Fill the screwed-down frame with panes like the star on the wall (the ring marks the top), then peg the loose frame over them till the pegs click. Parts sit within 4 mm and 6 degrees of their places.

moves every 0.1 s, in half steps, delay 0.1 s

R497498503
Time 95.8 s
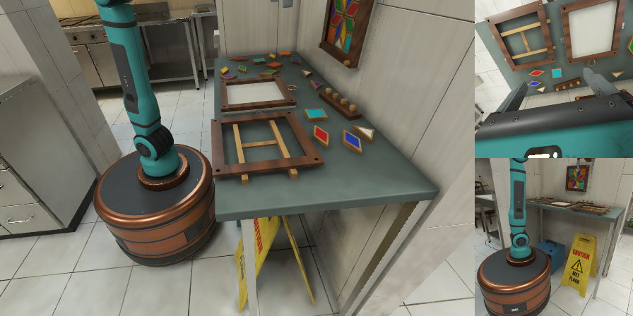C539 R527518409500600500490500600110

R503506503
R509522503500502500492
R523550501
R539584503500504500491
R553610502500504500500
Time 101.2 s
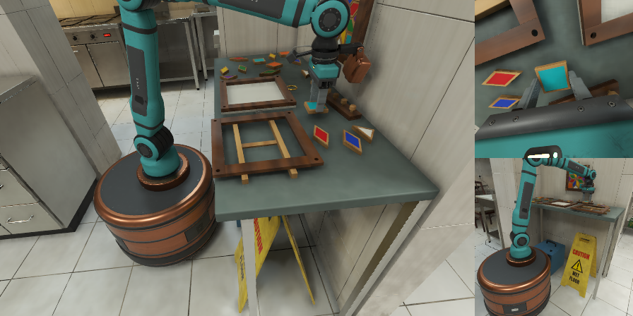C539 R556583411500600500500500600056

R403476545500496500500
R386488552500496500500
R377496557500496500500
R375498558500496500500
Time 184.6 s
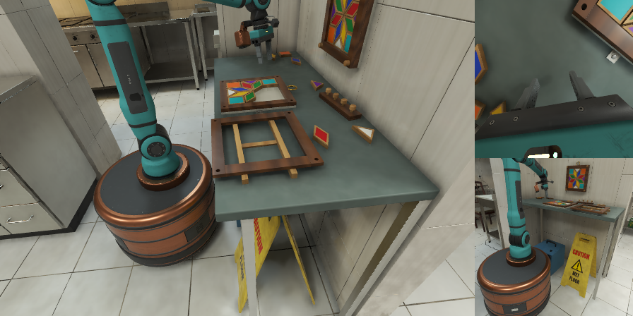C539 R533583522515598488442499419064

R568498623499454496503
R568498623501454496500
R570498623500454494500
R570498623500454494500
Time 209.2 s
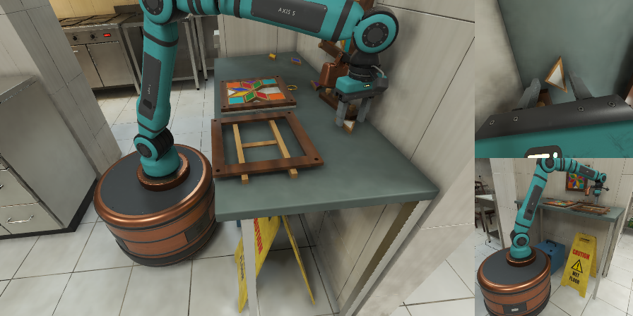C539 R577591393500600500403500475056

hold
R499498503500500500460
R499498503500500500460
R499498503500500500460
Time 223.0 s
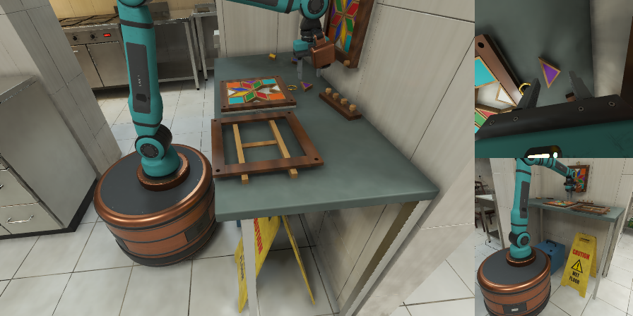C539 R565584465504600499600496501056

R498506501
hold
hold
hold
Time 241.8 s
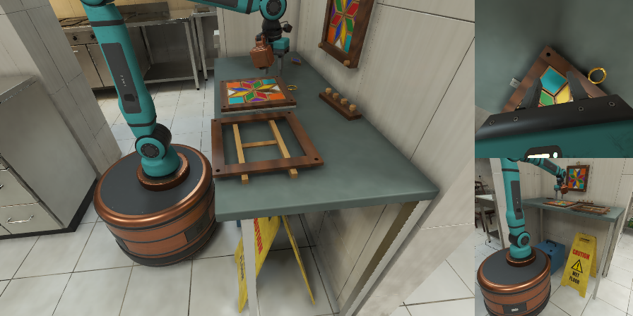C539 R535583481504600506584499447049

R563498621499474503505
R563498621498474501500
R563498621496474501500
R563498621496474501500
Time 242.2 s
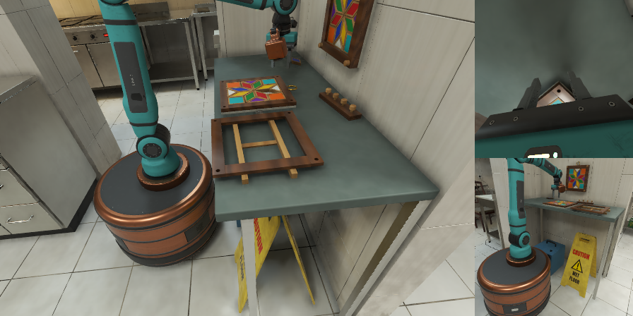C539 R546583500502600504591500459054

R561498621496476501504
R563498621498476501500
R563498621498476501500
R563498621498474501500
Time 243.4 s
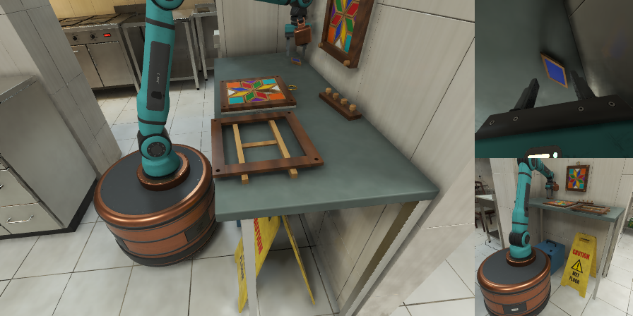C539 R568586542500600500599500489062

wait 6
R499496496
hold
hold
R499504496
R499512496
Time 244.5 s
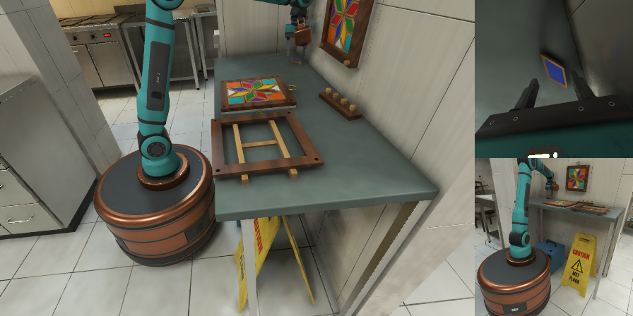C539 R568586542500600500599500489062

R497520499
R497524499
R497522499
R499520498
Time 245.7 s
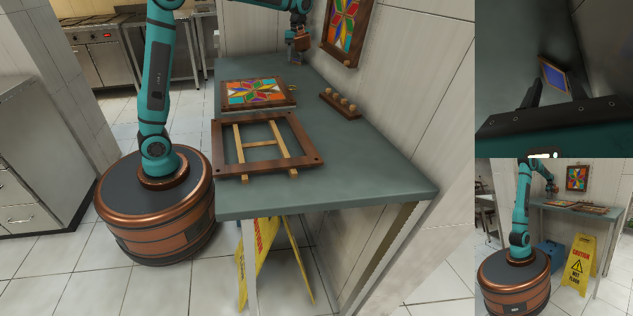C539 R568592542500600500599500489039

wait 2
R497492497
R495482497
R486464494
R474446489
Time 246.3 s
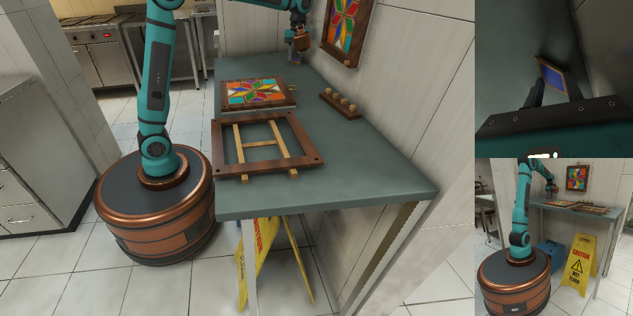C539 R567590542500600500599500489039

R458440471502494499500
R448446447502486499500
R443462417500476500500
R443478390500468500500
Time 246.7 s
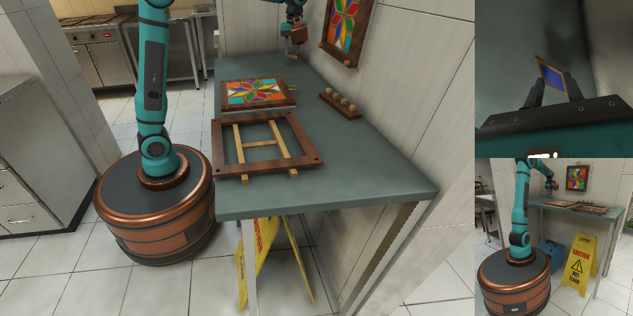C539 R560582535500600500600500495039

R442490374500462500500
R443496365500458500500
R443496363498458501500
R443496363498458501500
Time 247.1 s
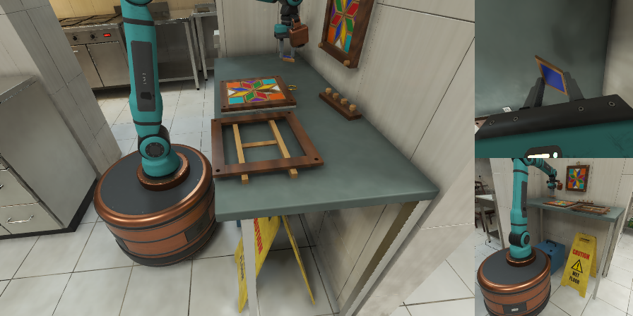C539 R551581515500600501599500517039

R443498363497458499500
R443498363497458499500
R445498362497458499500
R445498362498458501500
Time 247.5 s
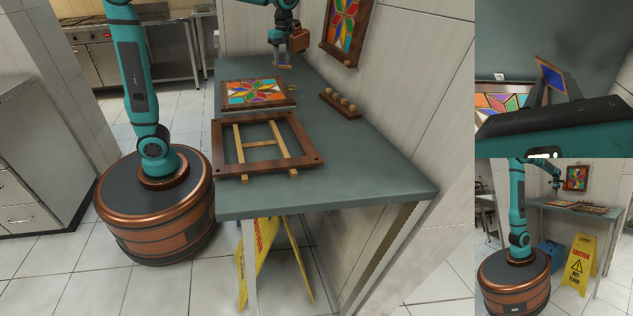C539 R542581493500600500592500539039

R445498362500458500500
R443498363500458500500
R443496365500458500500
R443498365498458501500
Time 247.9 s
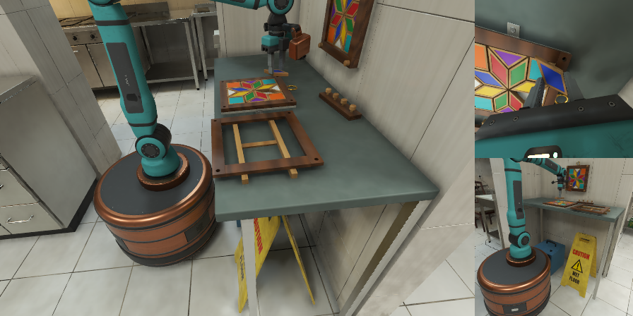C539 R534581471500600501580499559039

R449502376497460499500
R457510394497466499500
R469514426497476499500
R480518456498486501500
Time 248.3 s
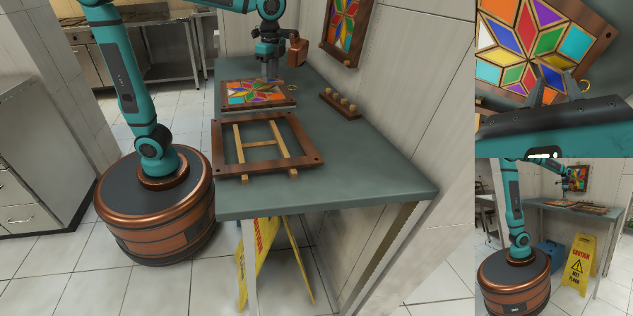C539 R526582454501600501567499574039

R492514480
R496508493
hold
hold
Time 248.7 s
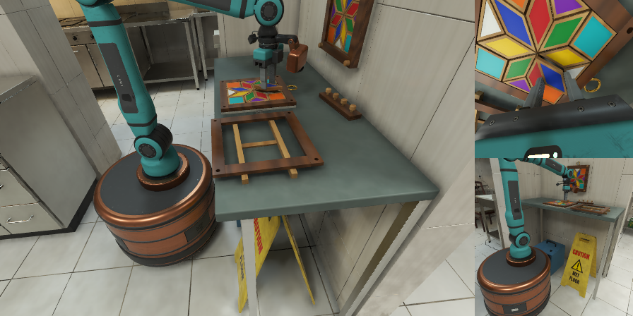C539 R525584451500600500565500576039

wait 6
R499498503
hold
hold
R499498503
hold
hold
R500502500
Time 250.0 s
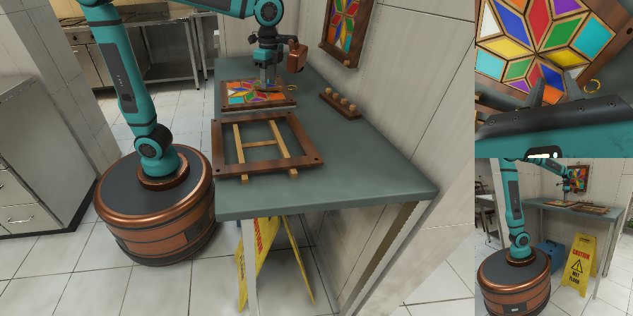C539 R526584451500600500565500576039

R500506500500502500500
R500512500
R500514500
R498516501
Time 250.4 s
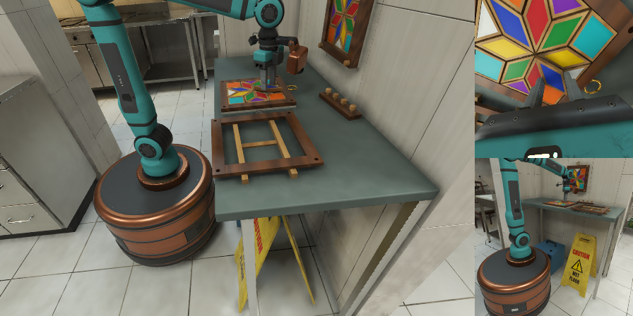C539 R526586451500600500566500575039

R498514501
R498510501
R498506501500500500510
R498502501500500500504
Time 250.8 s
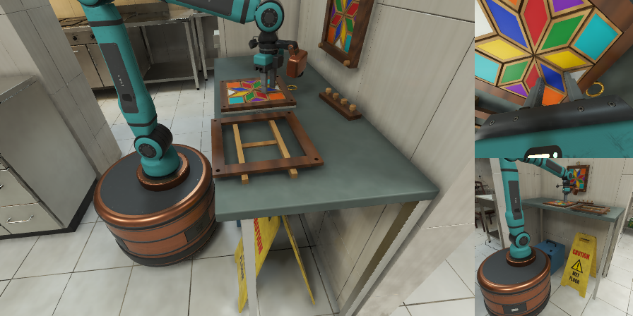C539 R526588451500600500566500575049

R498498501
R498488501
R497474499
R499454496
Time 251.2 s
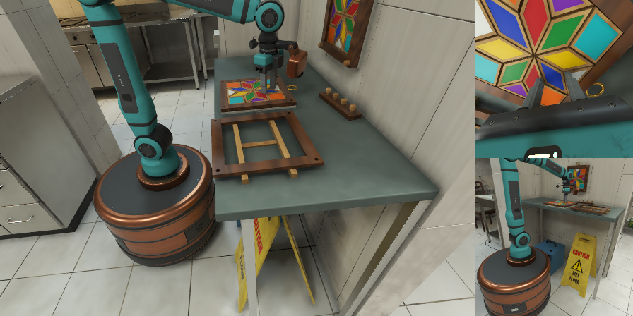C539 R526587451500600500566500575043

R501440489500504500500
R504442467500510500500
R510452438500518500503
R515470407500528500500
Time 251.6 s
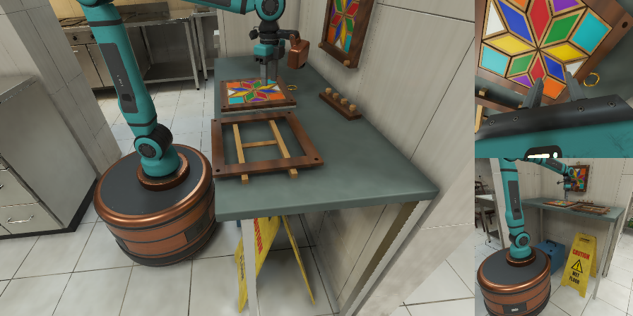C539 R527579447500600500569500572046

R521484385500534500500
R521494372500538500500
R523498365499540498500
R522500363498540501500
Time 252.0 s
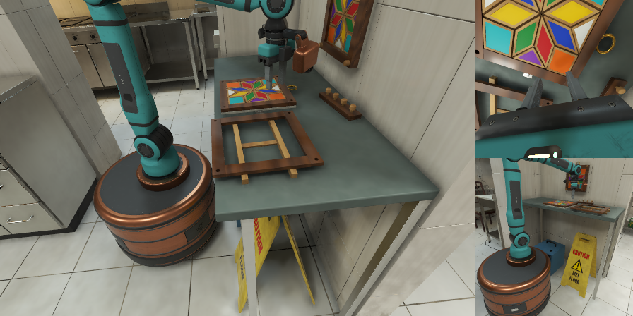C539 R530577428500600501582499558046

R522498363498542501500
R522498363498540501500
R522498363497540499503
R523498365497540499500
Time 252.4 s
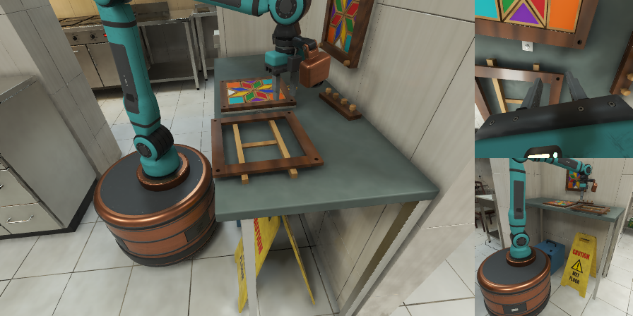C539 R534577406500600501593500538049

R522498368498540501500
R522500374498538501500
R519502387498534501500
R514504416498526501500
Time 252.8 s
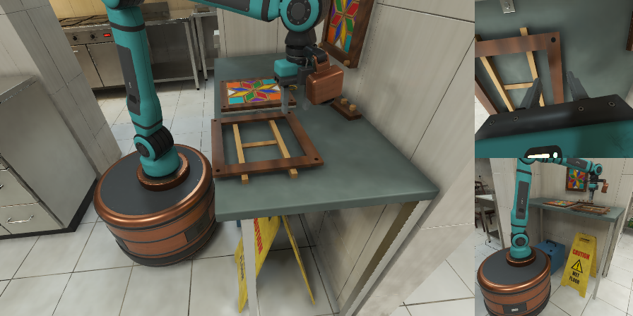C539 R537577388500600501598500519049

R507504448498516501500
R502502474
R499500490499504498500
hold
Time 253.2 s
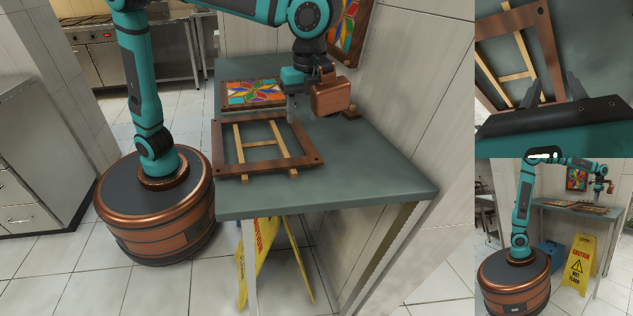C539 R539578379500600500599500510049

R498498501
R499498503500500500500
hold
hold
hold
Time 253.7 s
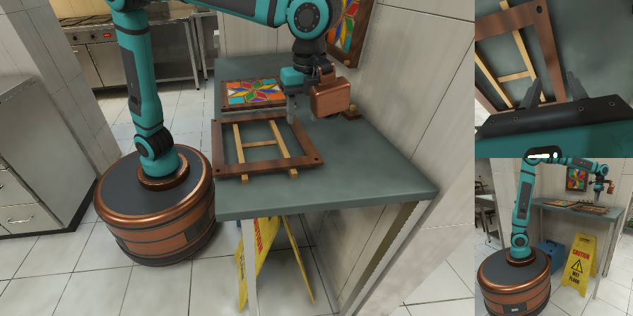C539 R539579378500600500600500509049

hold
hold
R499496503
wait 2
R497506503
R497518503
R499530503
R499536503
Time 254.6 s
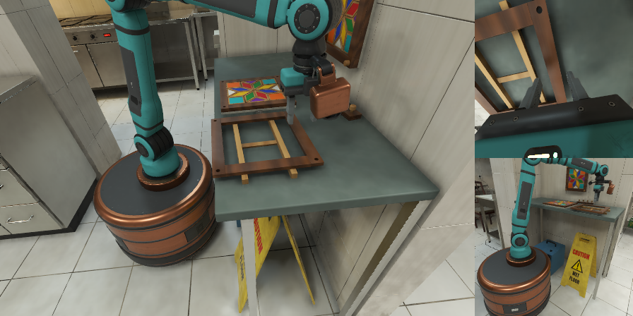C539 R539580379500600500600500510049

R499536503
R499534503
R498530501
R498526501
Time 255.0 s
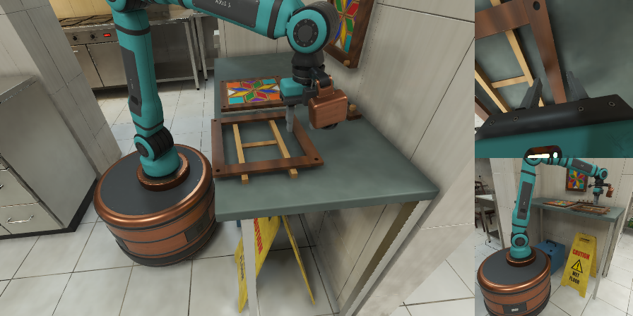C539 R539586379500600500600500510049

R498516501
hold
hold
hold
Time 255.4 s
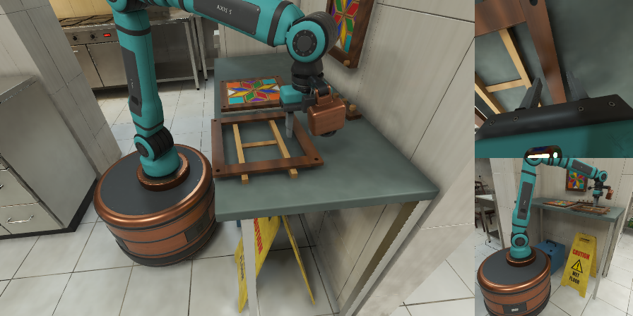C539 R539589379500600500600500510049

R499498503500498500460
R499498503500498500460
R499498503500500500460
hold
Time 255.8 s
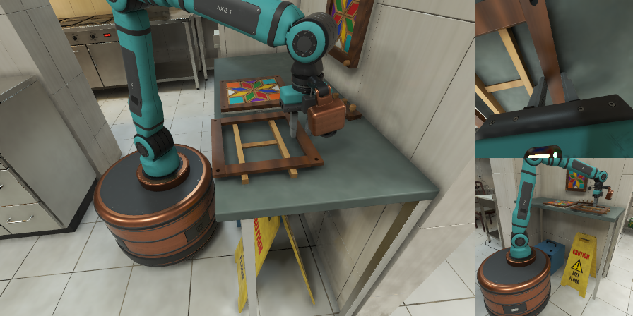C539 R539590379500600500599500510029

R496494501
R496488501
R497476503
R497462505
R500456519
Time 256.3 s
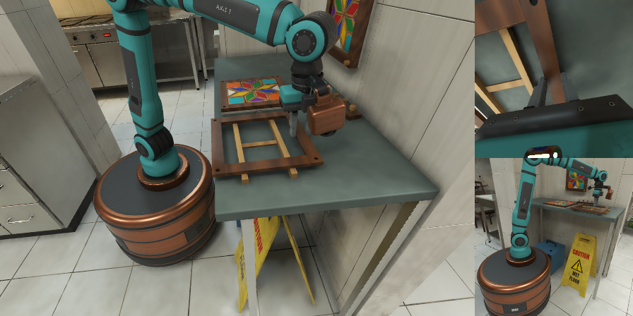C539 R539588379501600501600499510029

R499458542
R500470573
R499482603
R499490624
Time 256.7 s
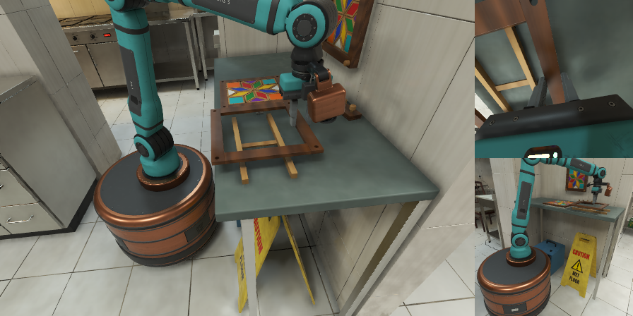C539 R539583386500600500600500510029

R498494635
R499496639
R499496639501500502500
R500496640
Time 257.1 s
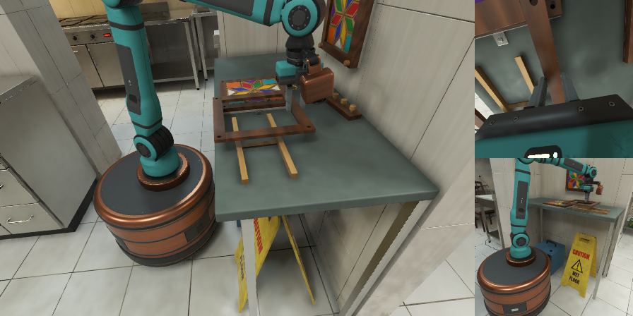C539 R540582407500600500600500509029

R500496640501502502500
R500496640
R500496640
R500498640
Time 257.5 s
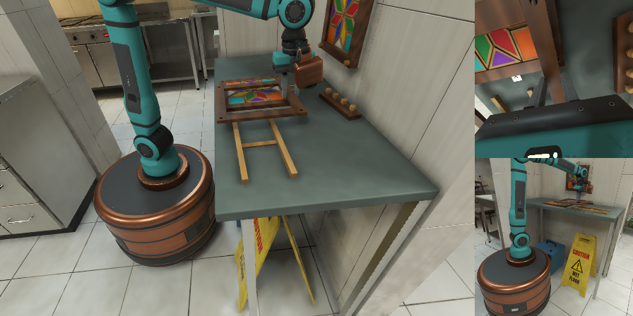C539 R540582429500600500600500508029

R500496640
R498500628
R498508607
R499514578
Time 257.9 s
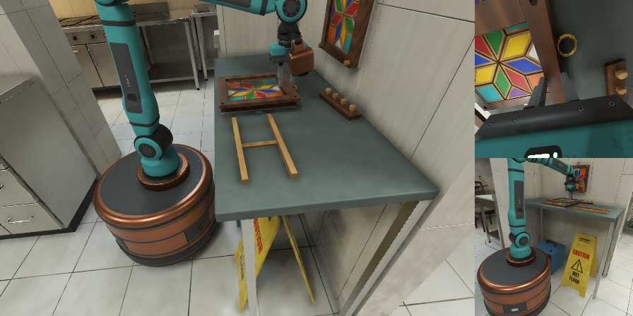C539 R540582450500600500600500508029

R500516546
R498512521
R498508507500502500500
hold
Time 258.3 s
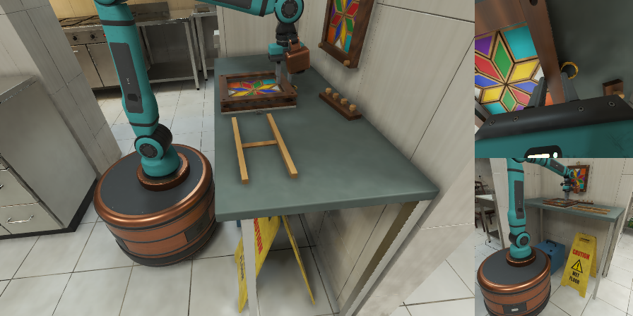C539 R540585458500600500600500509029

R498498501
hold
hold
hold
hold
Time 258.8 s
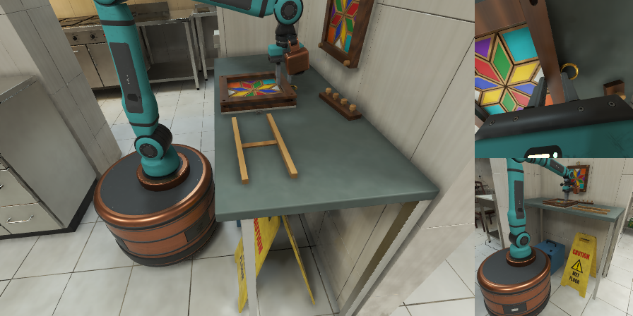C539 R540585458500600500600500508029

hold
hold
R497498499
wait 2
R497500499
R499504496501498502500
R499508496
R497510499
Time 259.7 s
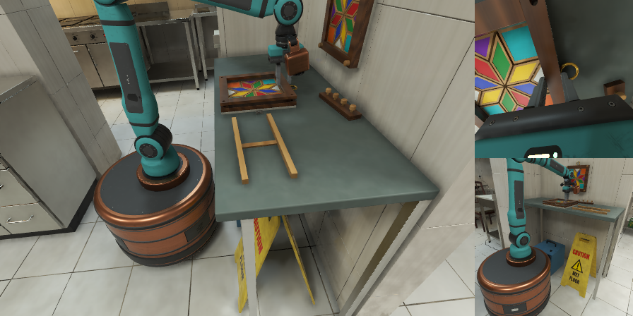C539 R540586457500600500600500508029

R498508501
R498506501
R498504501
R498504501500500500510
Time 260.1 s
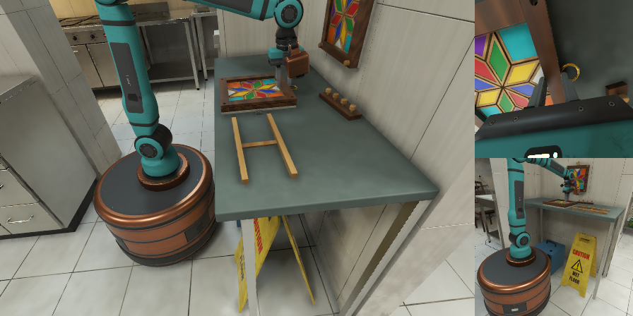C539 R540588457500600500600500508029

R498500501500500500508
R498500501
hold
R498496501
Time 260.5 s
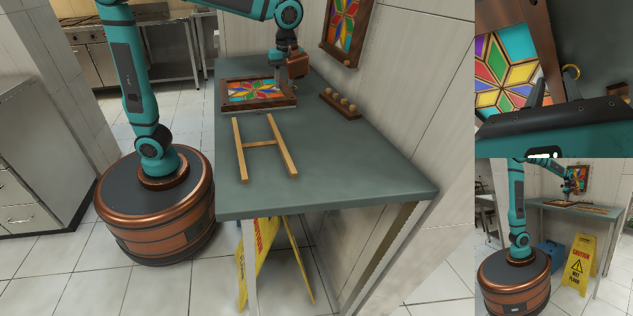C539 R540588457500600500600500508037

R498488501
R498476501
R499458496500502500500
R503446489504506499497
R514450471510514499500
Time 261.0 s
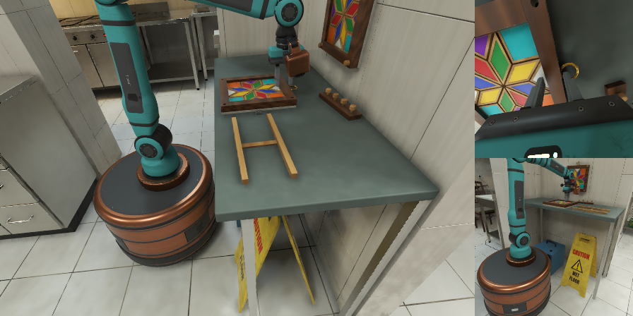C539 R540584457500600500600500508037

R523464453517520501500
R534480433521528500500
R539490423525532501496
R543494417527536498500
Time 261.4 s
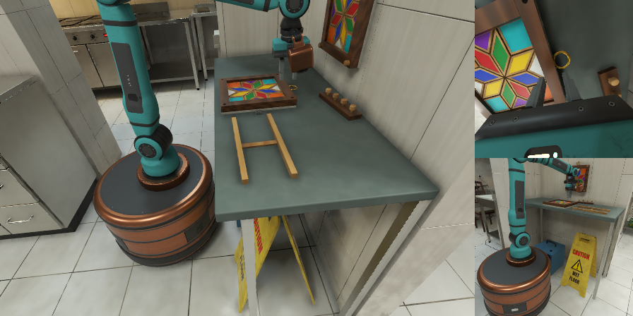C539 R544579449500600509600500497030

R551496415528536496500
R566498417527536494500
R579498419529536493500
R593498421529536491500
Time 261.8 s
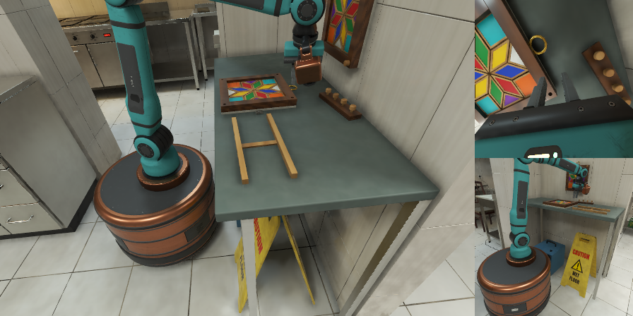C539 R553579436506597524597500477030

R599498421526536490500
R599498427524534490500
R596500437520530490500
R585502457516522491500
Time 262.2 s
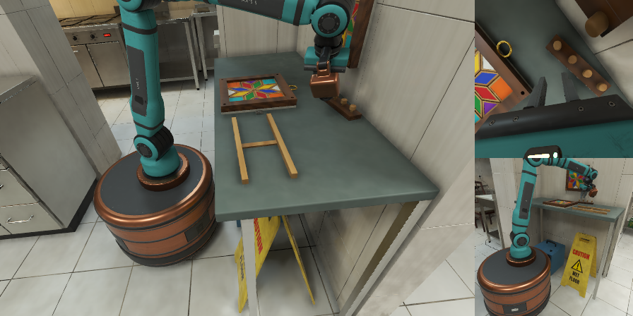C539 R569579424516592536591500458030

R569504474508514493500
R550504491
R534502500
hold
